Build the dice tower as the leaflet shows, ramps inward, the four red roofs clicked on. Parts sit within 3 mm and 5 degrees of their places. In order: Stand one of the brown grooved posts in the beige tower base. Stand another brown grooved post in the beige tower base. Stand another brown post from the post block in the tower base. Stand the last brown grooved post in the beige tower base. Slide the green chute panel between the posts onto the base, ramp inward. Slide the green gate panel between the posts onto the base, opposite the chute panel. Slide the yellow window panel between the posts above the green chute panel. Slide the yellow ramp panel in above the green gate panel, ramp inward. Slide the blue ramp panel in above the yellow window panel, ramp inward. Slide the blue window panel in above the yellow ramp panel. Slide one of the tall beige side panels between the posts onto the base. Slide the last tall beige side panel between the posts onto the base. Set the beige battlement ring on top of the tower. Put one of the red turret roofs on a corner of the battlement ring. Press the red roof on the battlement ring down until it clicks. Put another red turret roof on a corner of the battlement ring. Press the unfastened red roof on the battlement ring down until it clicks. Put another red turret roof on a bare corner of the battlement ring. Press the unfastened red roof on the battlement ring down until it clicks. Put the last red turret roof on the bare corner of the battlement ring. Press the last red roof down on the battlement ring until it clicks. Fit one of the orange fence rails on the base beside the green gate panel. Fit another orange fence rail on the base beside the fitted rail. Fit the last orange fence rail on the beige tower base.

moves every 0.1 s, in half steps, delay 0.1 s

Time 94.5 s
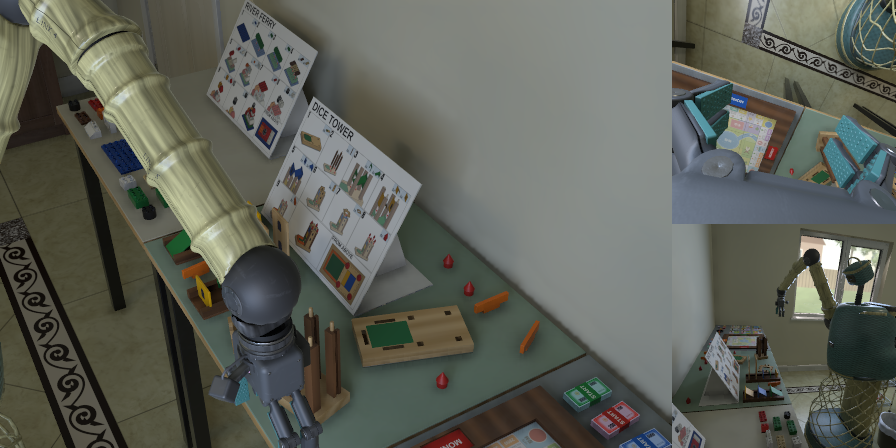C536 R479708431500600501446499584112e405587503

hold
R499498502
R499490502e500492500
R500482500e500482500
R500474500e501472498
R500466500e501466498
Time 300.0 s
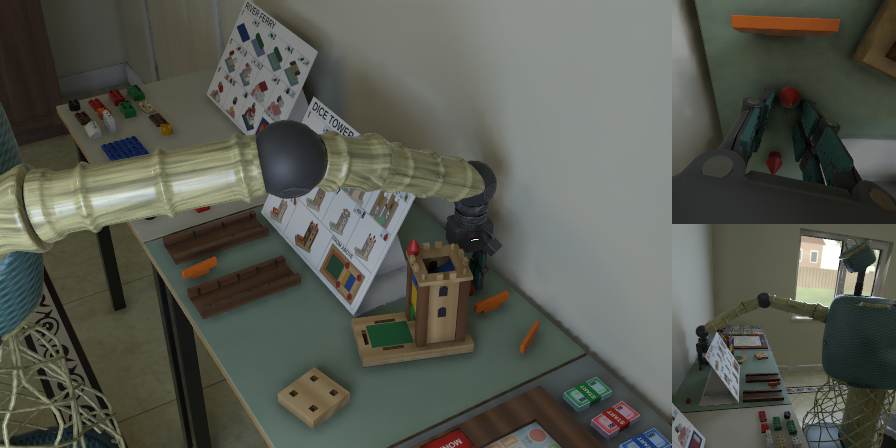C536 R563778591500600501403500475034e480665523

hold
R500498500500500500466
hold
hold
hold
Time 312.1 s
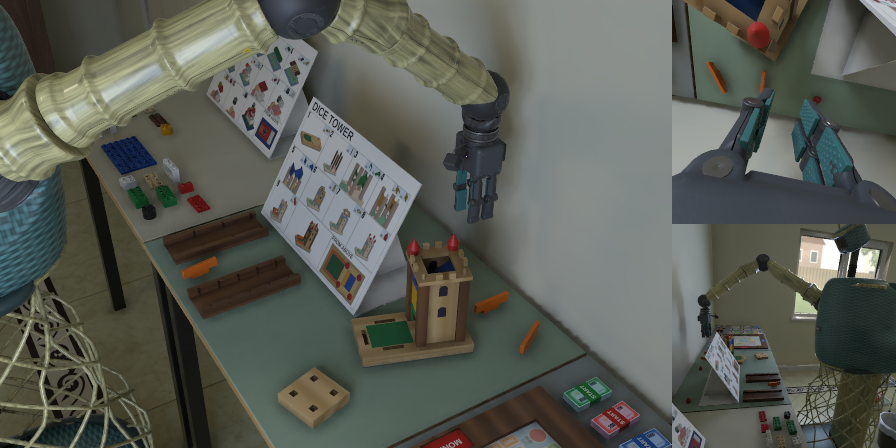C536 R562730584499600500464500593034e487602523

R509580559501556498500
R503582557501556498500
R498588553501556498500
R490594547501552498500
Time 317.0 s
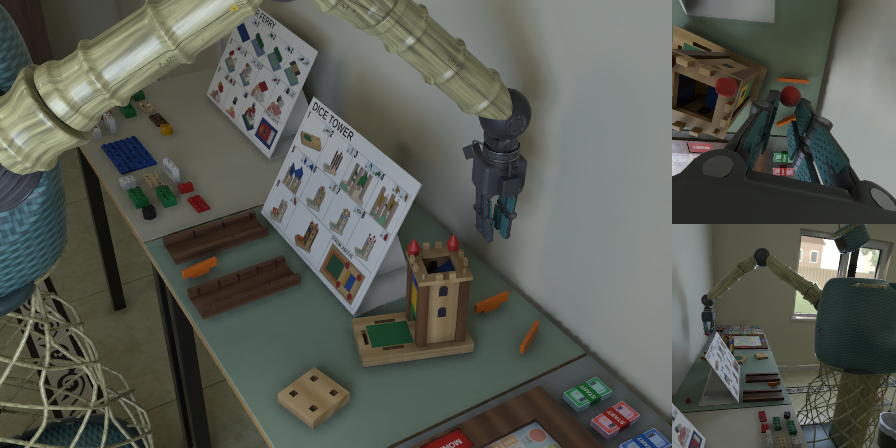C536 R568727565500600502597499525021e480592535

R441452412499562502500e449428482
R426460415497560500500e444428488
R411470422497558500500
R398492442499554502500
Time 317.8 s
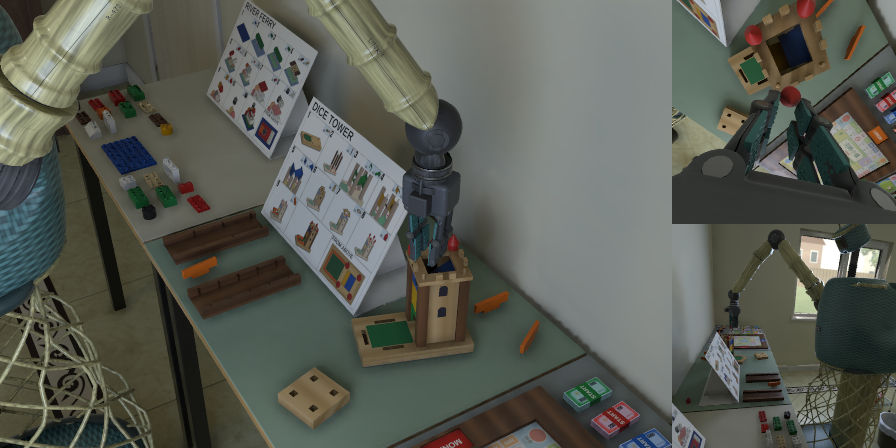C536 R535719537501600501584500445021e460567533

R493552502e526528505
R499532502e519520494
hold
hold
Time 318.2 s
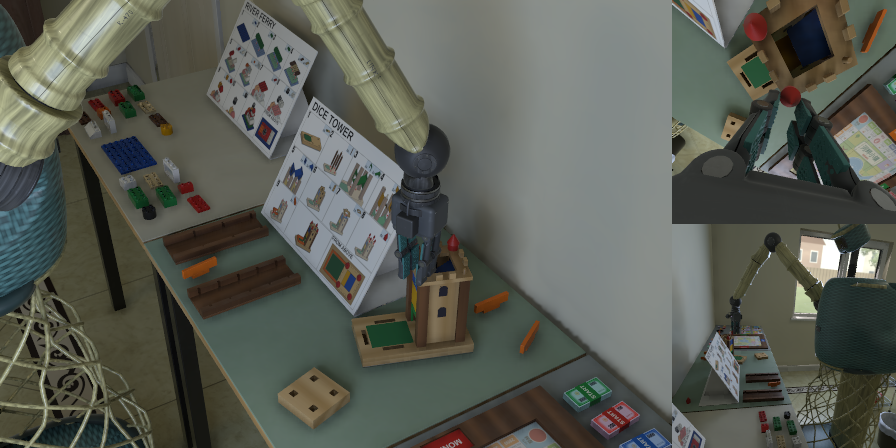C536 R532729538500600501581500442021e464571535

hold
hold
hold
R500500500
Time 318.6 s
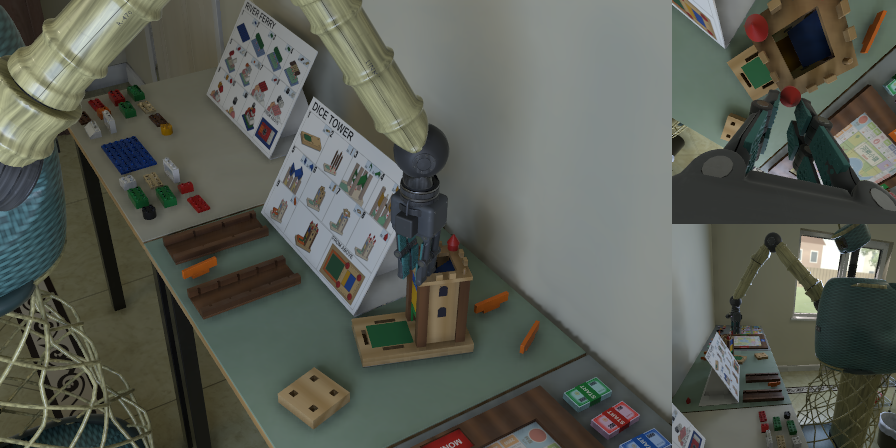C536 R532729538500600501581500442021e464571535

R500500500
hold
hold
R500502500
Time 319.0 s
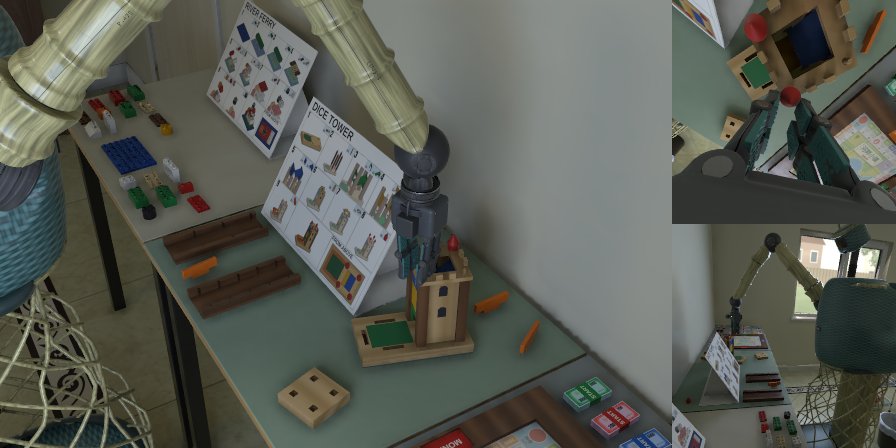C536 R532729538500600501581500442021e464572535

R500504500
R500504500
R499506502
R499506502
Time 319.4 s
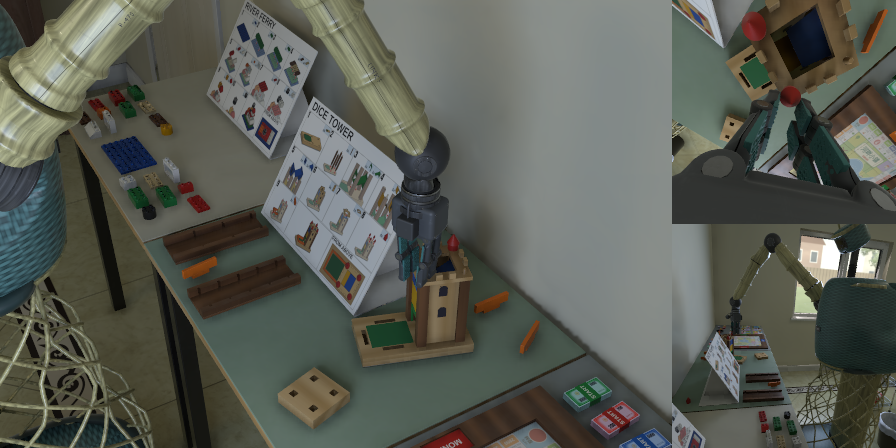C536 R532730538500600501581500442021e465572535

R500508500
R502508501
R500508500
R499508502
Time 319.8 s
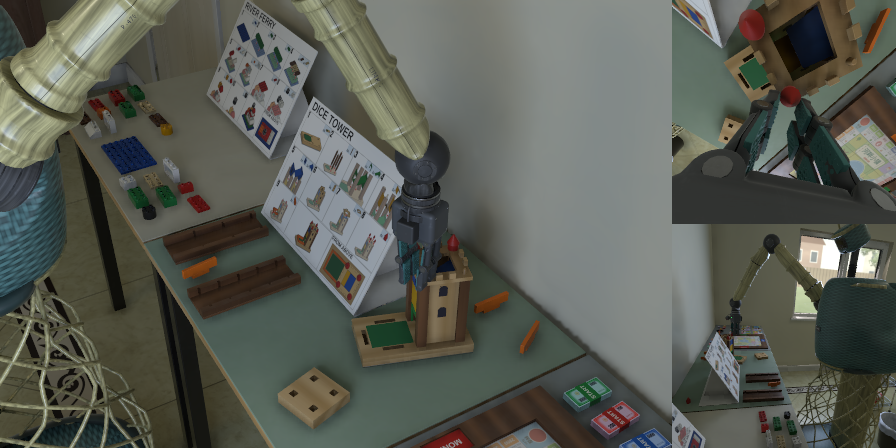C536 R532732538500600501581500442021e466573535

R499508502
R500506500
R500500500
hold
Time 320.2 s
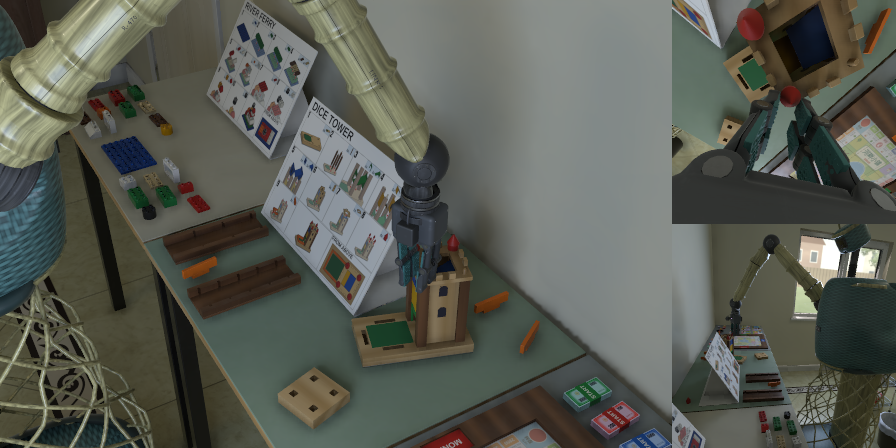C536 R532733538501600501581500442021e467574535

R499500502
hold
hold
hold
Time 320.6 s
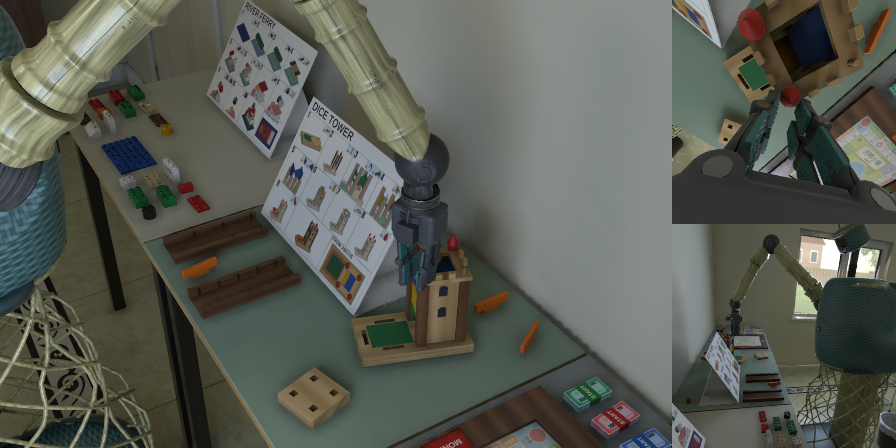C536 R532733538501600501581500442021e467574535

R500500500500500500510
hold
hold
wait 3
R500494500
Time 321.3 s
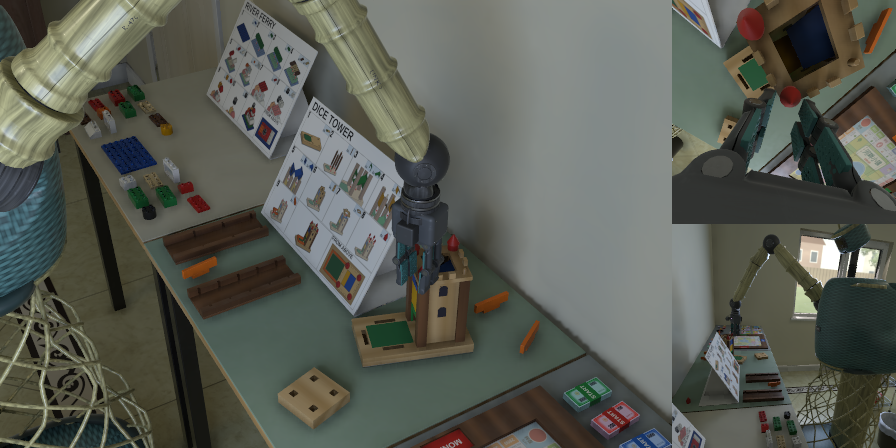C536 R532733538501600501581500442031e467574535

R500482500
R504472508
R514474525
R519484531
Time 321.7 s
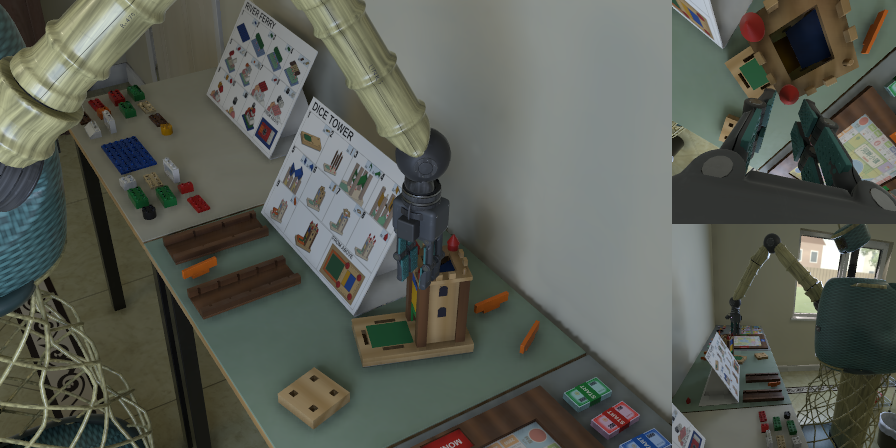C536 R533730539501600501581500442031e465572536

R513494519500500503500
hold
hold
hold
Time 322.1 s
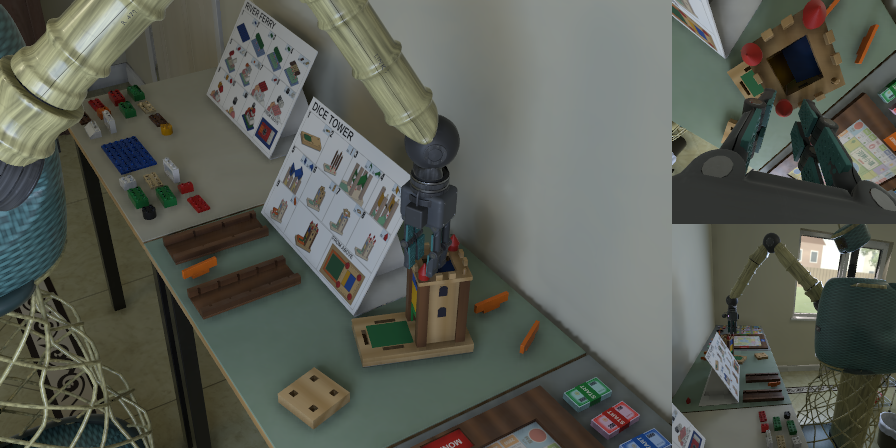C536 R536728543499600501581501442031e465573538

hold
hold
R497500500
hold
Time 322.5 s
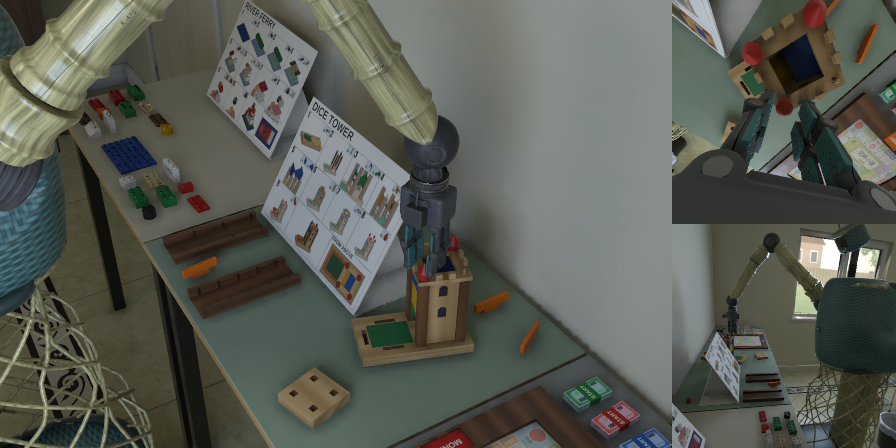C536 R535728543499600501581501442031e465573538

R499498502
hold
hold
R500500500500500500469
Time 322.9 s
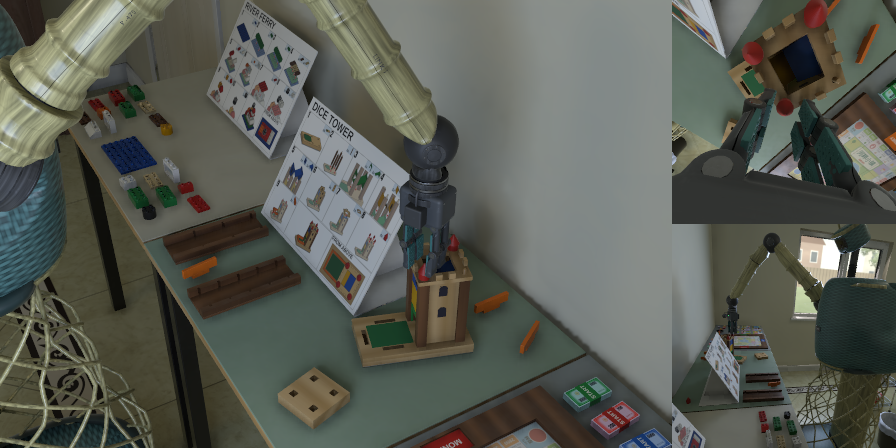C536 R535728543499600501581501442031e465573538

hold
hold
hold
hold
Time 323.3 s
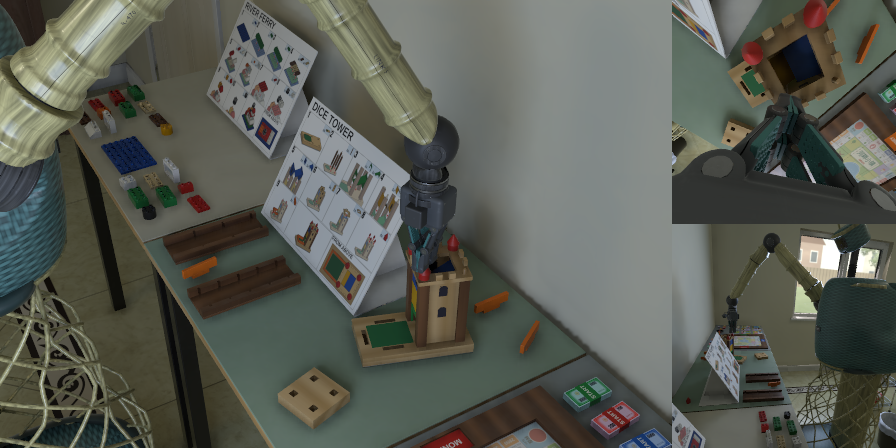C536 R535728543499600501581501442000e465573538

R497508500
R499520502
R500526500
R498530499
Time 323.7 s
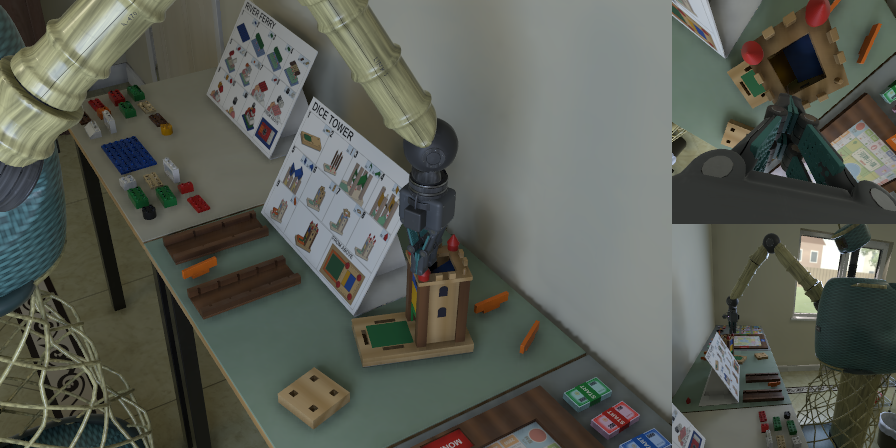C536 R535729543500600501581501442000e466574539

R498532499500500500500
hold
R500512497
R498492499
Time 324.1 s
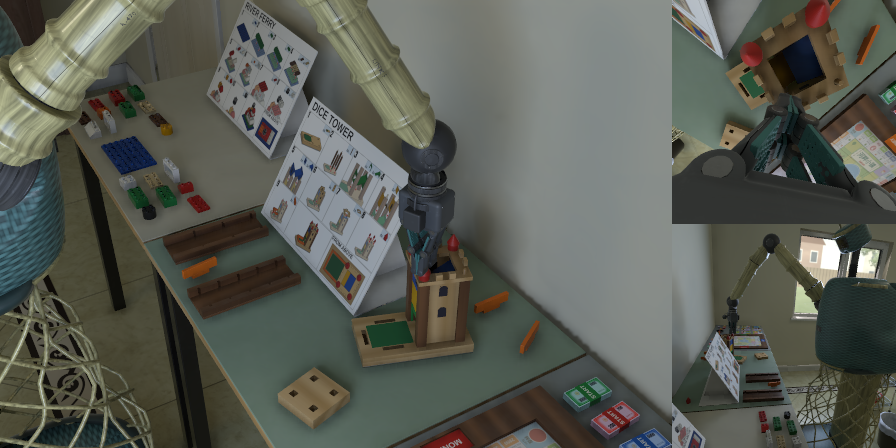C536 R535730543501600501581500442000e466574539

R500484500
Re496492495
hold
hold
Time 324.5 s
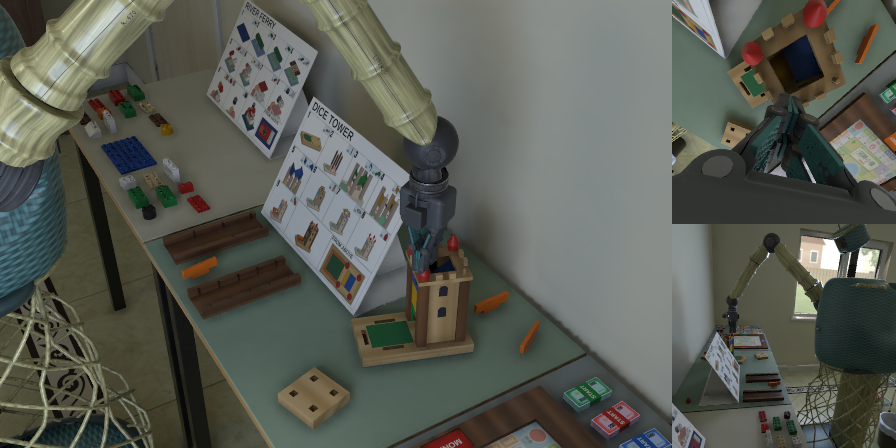C536 R535728543500600501581501442000e465573538

hold
hold
R497466500500500500534
R496434505500498500500
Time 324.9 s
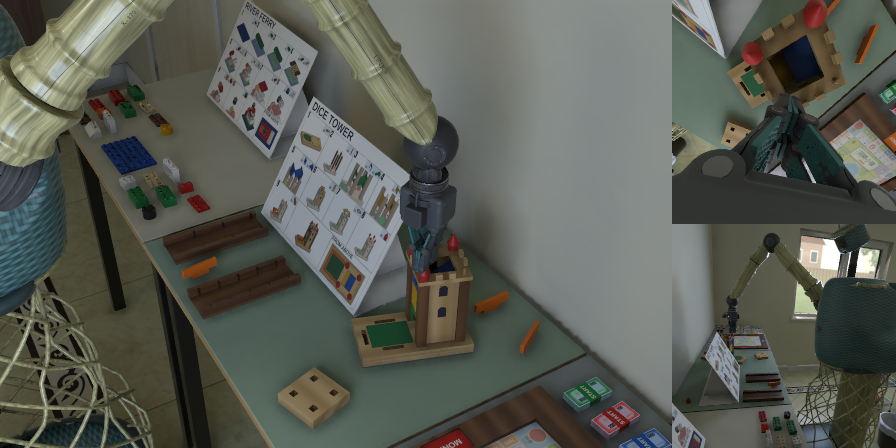C536 R535728543500600501581501442000e465572538

R495424526500492500500
R490434554500484500500
R488448591498474499500e462476532
R485462615500468500500
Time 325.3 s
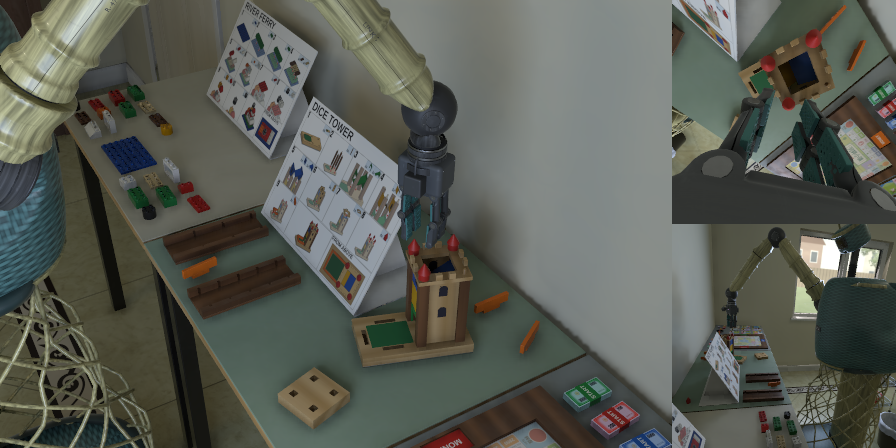C536 R534713549500600502585501447034e456564540

R481472627499462502500
R479480629500458500500
R481488630500454500500e492506538
R481492630502452501500
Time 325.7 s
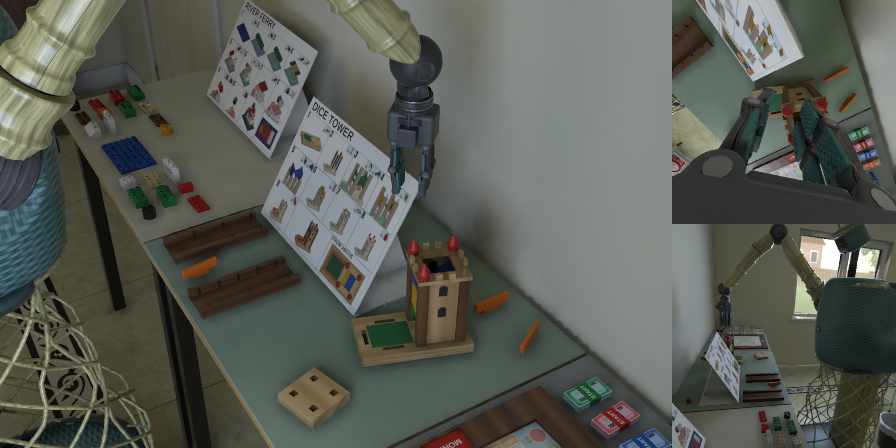C536 R530706576500600500596500473034e450563551

R481498630502452501500
R481502630502450501500
R480504632500450500500e509526542
R481508630501450498500
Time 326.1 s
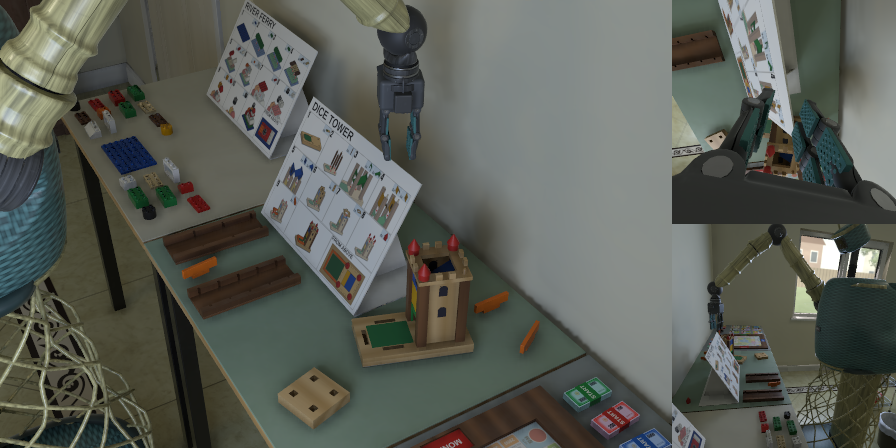C536 R526705604499600500599501511034e450566561

R481512630503448500500
R481516630502448501500
R481520630502450501500
R481526627503452500500e518554553
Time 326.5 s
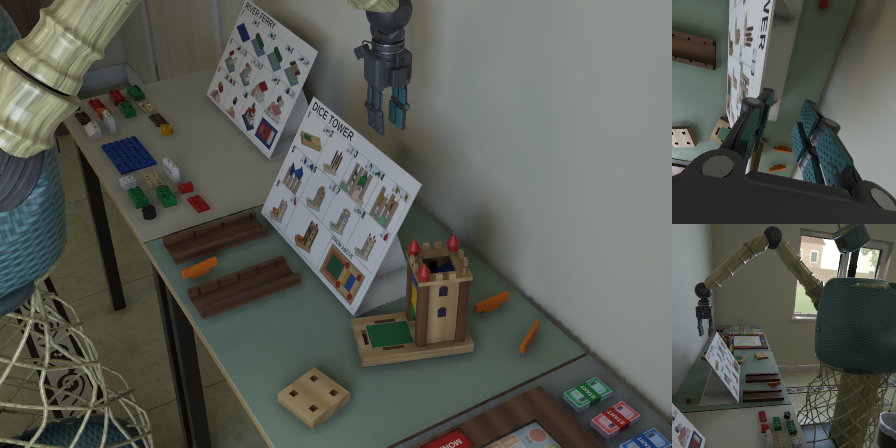C536 R522708633499600500588501548034e452574572

R482534626503454500500e520562554
R483542624501456498500e519570561
R483554617500458500500
R485568608502460501500
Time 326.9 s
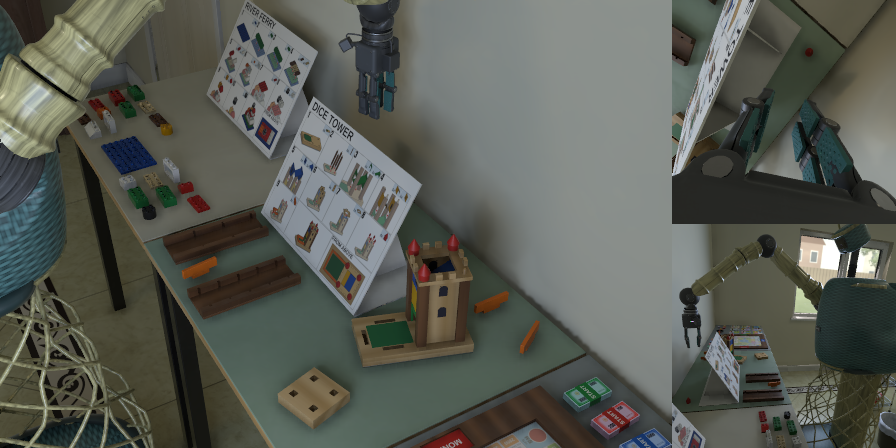C536 R518715661499600500565500576034e456588586

R489590576503468500500
R495606544501478498500
R500620517501488498500
R500630503e526586522
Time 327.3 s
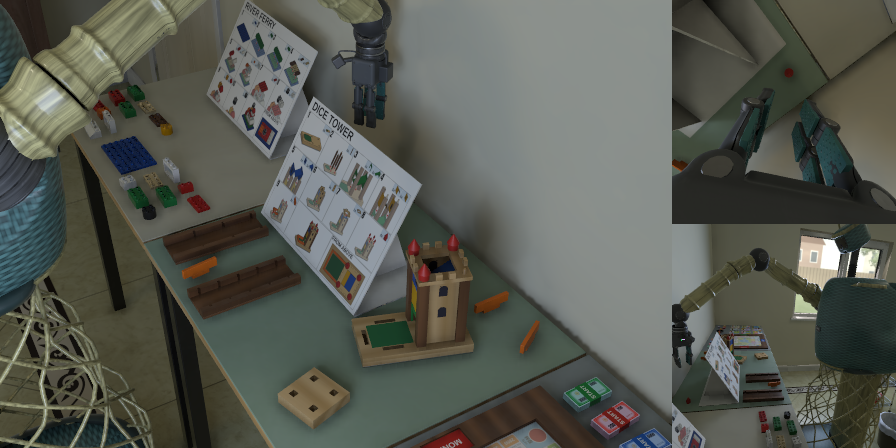C536 R515733679499600499545501590034e459607598

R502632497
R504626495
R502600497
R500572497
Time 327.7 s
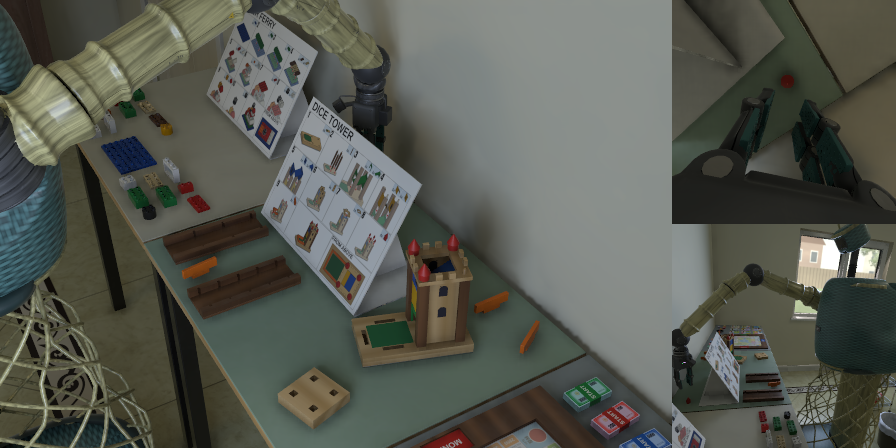C536 R515761680499600500543501590034e464627603

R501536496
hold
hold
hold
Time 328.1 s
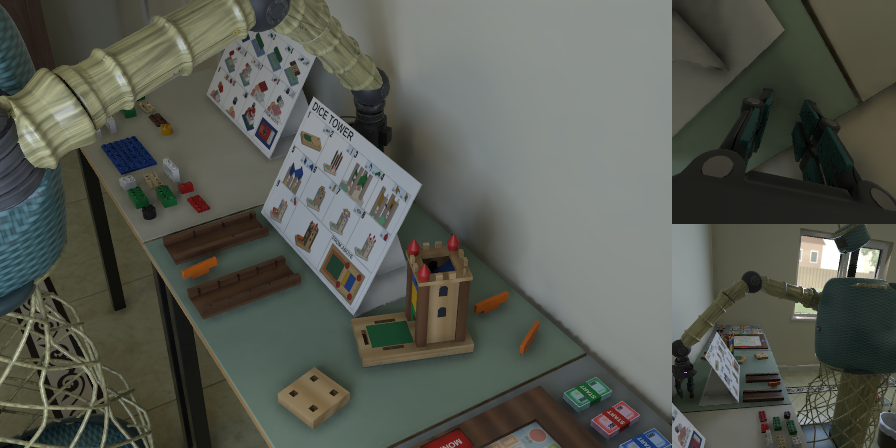C536 R516771679499600500543500590034e465634605

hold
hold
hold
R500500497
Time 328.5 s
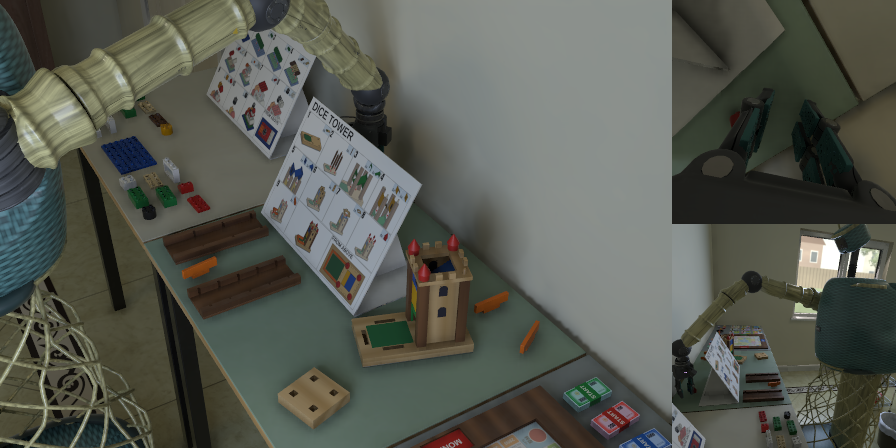C536 R516771679499600500543500590034e465634605

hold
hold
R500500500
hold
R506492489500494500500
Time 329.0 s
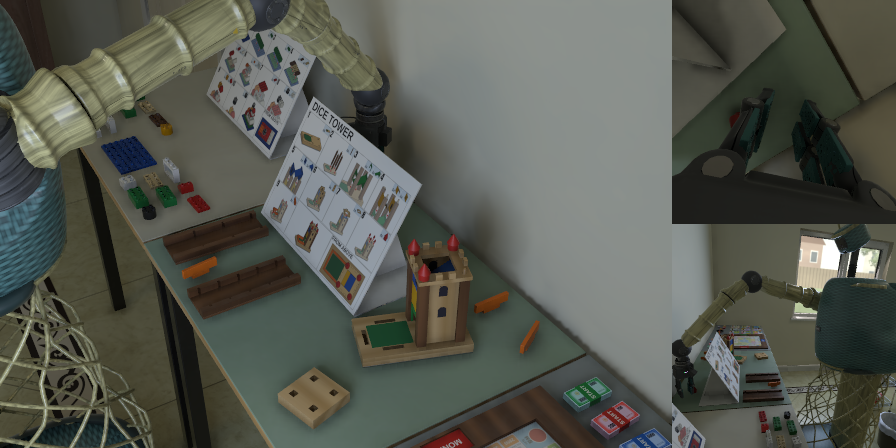C536 R516771679499600500543500590034e465634605

R517476467500482500500
R531474441500468500500
R543486418502456501500e552476426
R537506423502460501500
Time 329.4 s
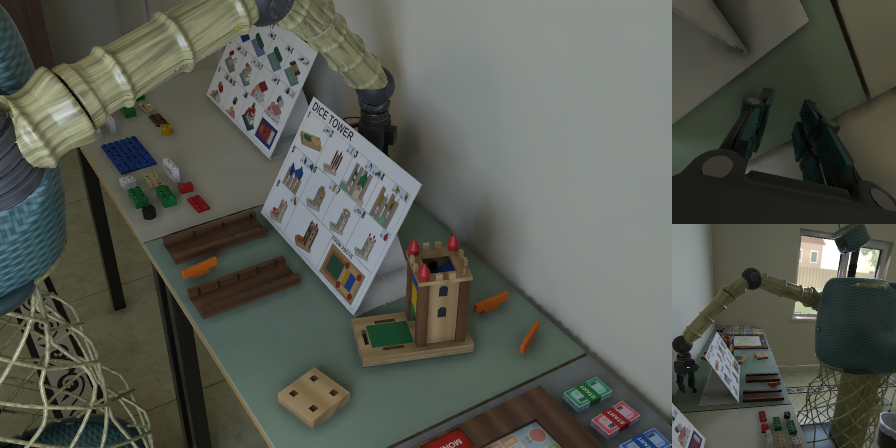C536 R519767672500600500531500595034e468629599

R524524451500476500500
R508524479498488499500
R501512496
hold
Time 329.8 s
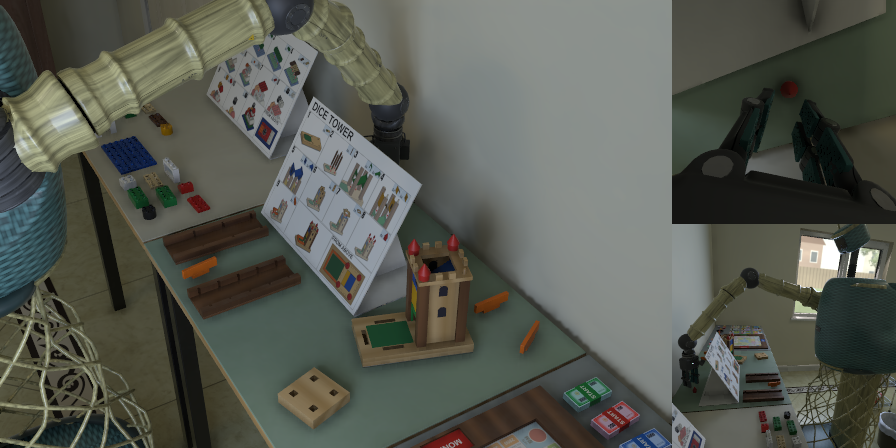C536 R525771660499600501510499600034e475629590

hold
hold
R499516502
R499532502
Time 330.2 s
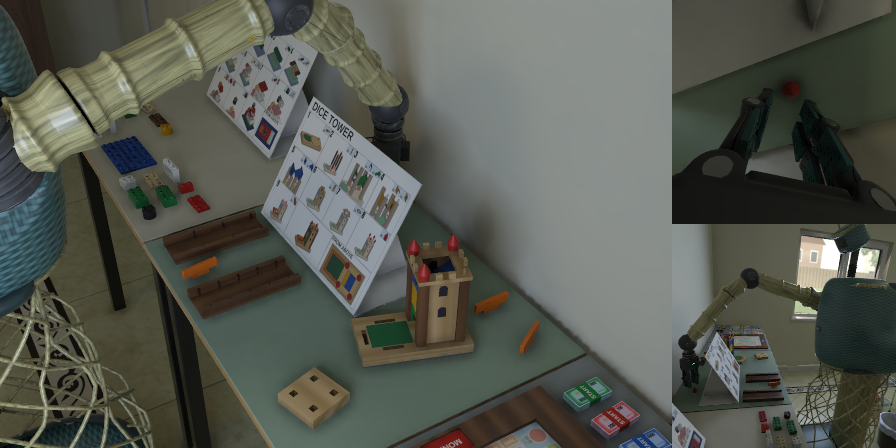C536 R525771660500600501510499600034e475629590

R500538500
R502530501
R499516502
R499502502500500500500
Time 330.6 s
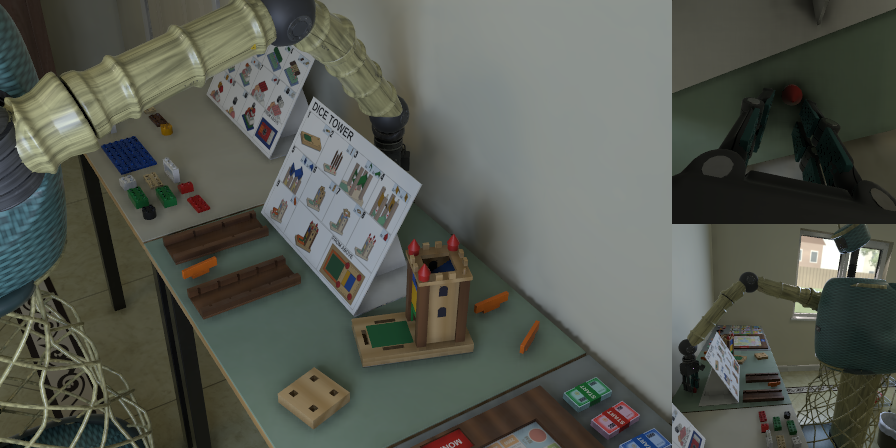C536 R525778660499600500510500600034e476635591

hold
hold
R500500500500500500466
hold
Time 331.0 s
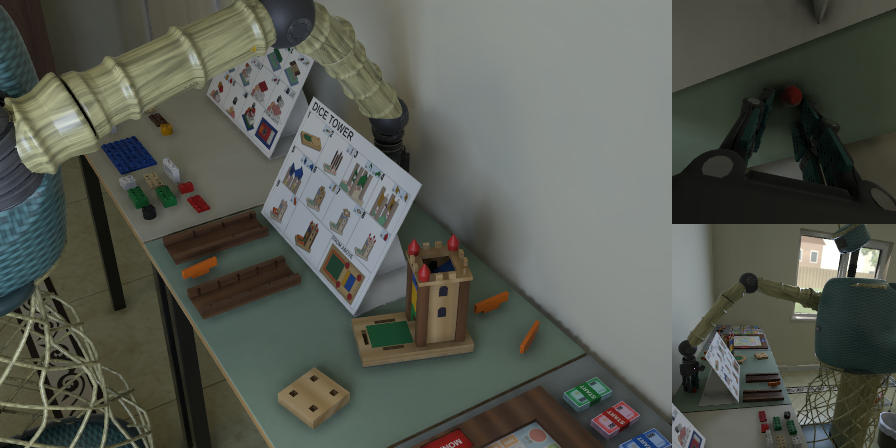C536 R525779660499600500510500600034e476636592

hold
hold
R500494500
R501468498
R505438496
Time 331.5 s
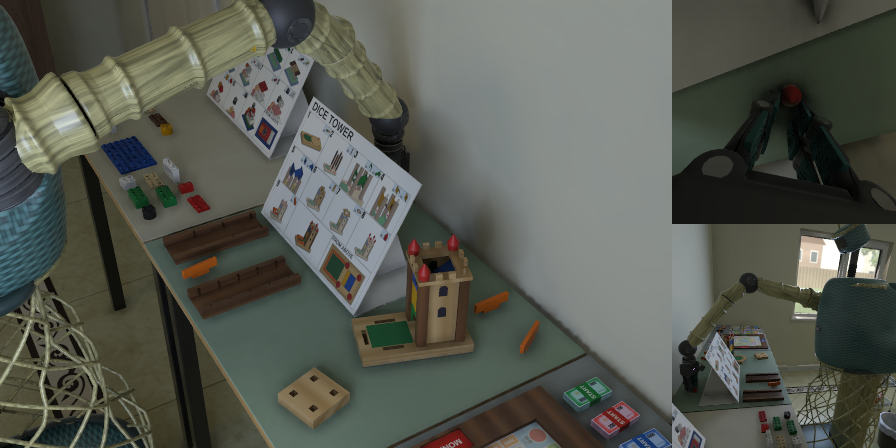C536 R525778660499600500510500600021e476635591

R511420496e501446476
R518420493
R539426481499502502500
R555432466499506502500
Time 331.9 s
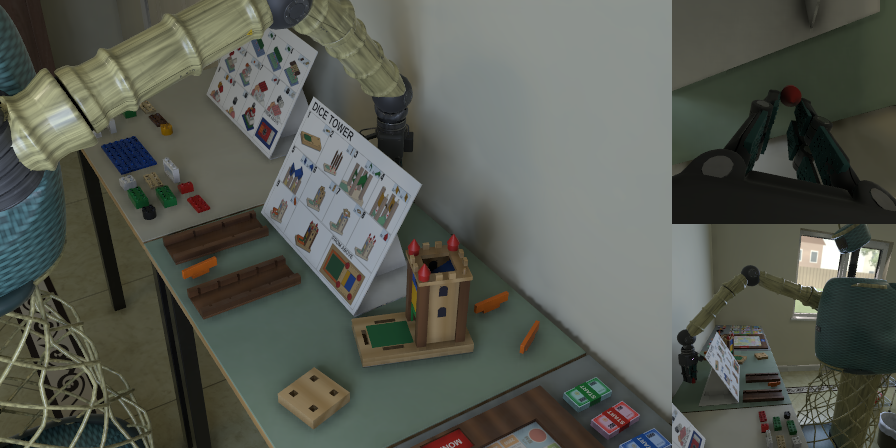C536 R528763659500600501510499600021e475624587

R561434441500510500500
R561436418500512500500
R556438404500512500500e520452425
R548444398500514500500e518454421
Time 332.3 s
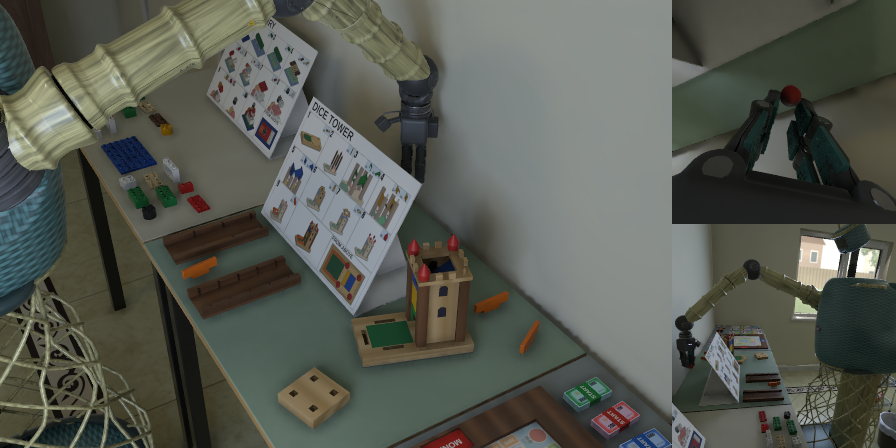C536 R539750649499600500515500599021e478615576

R544450396500514500500
R540454392499514502500
R537456388499516502500
R536460387500516500500
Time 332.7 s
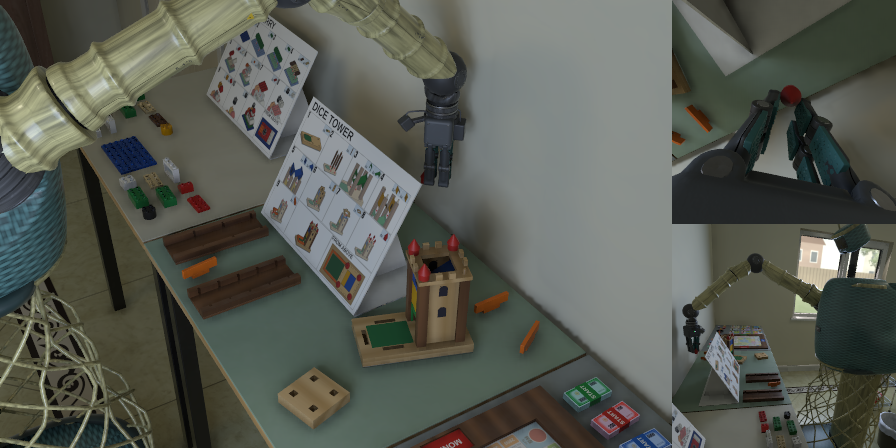C536 R550737624499600501527499596021e481605559

R533462385500516500500e504464424
R531464384497516500500e503468422
R528466384497516500500e500472423
R524472383499514502500
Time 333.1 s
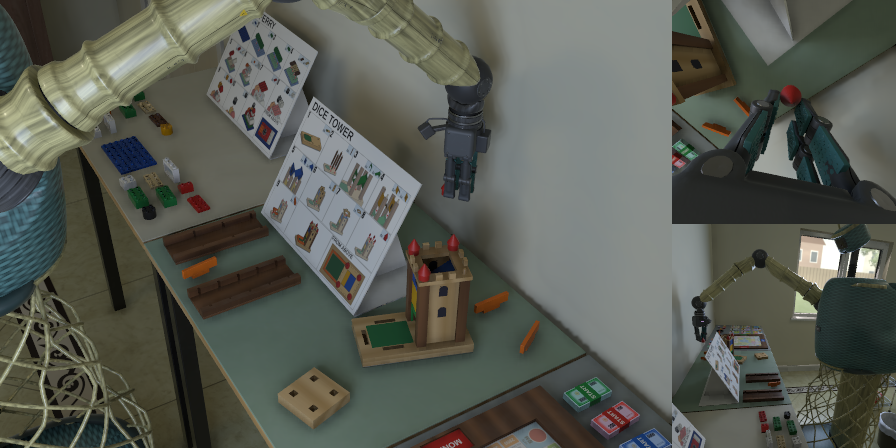C536 R558728598500600501538499592021e482596542

R522474379500514500500
R517478379498514499500
R511484377498514499500
R505492379499514502500e491486424
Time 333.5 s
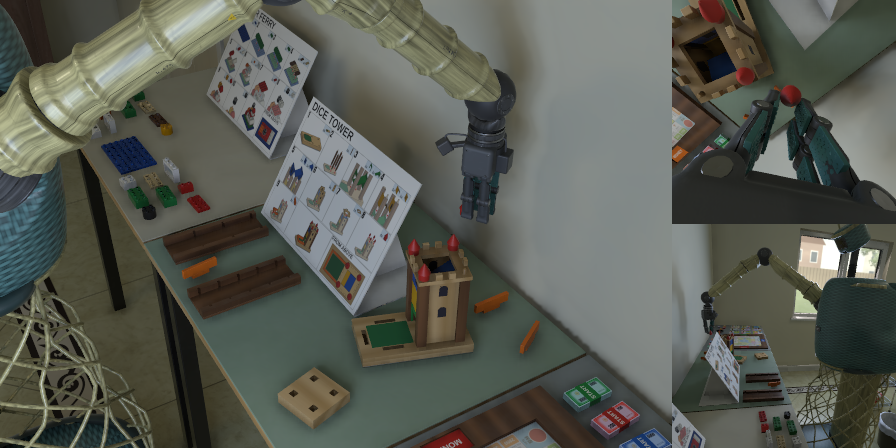C536 R563723575499600502547499588021e481591525

R493506388499512502500e492490427
R482522400498510499500e493492442
R477532436498508499500
R477532473
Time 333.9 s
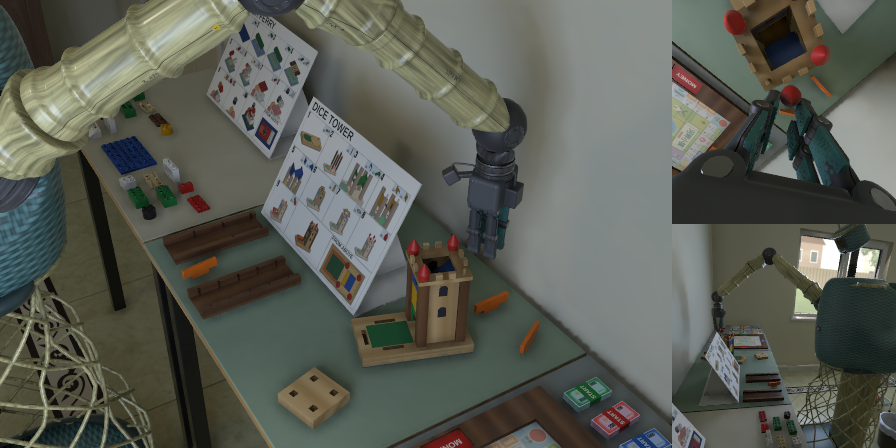C536 R562724546500600502556499583021e479588509

R488520493
hold
hold
R497498500
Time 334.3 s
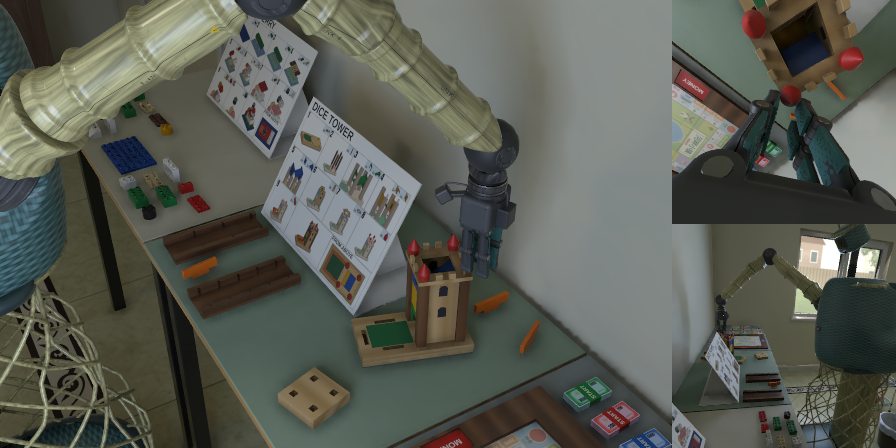C536 R559729543500600501558499582021e479589508

hold
R499502502
R499504502
R498504499503500500500
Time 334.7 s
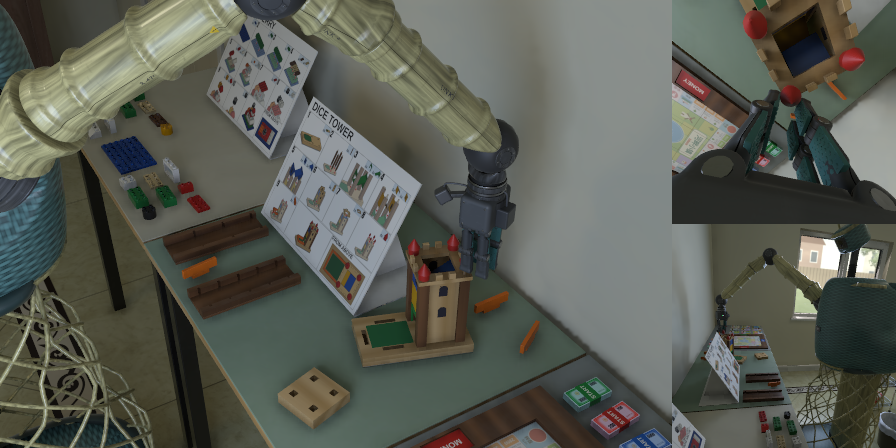C536 R559729542500600501558499582021e479589507

R498504499
R497506500
R499508502
R500508503
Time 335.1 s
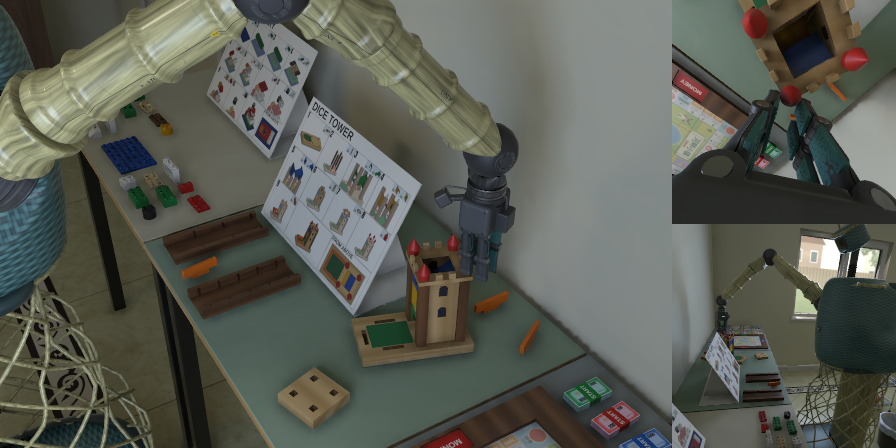C536 R559731542500600502558498582021e479590507

R499508502
R498508499
R500508500
R499504502
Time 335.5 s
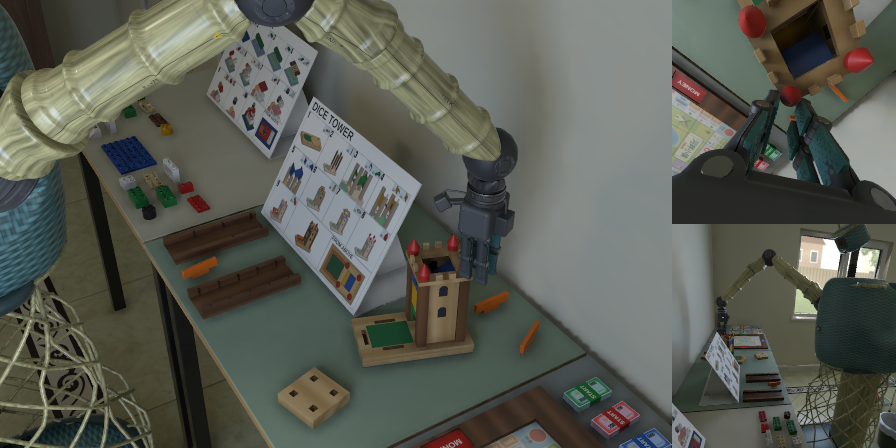C536 R559733542500600502558498582021e480591507

hold
hold
R500500500
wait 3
R499500502500500500510
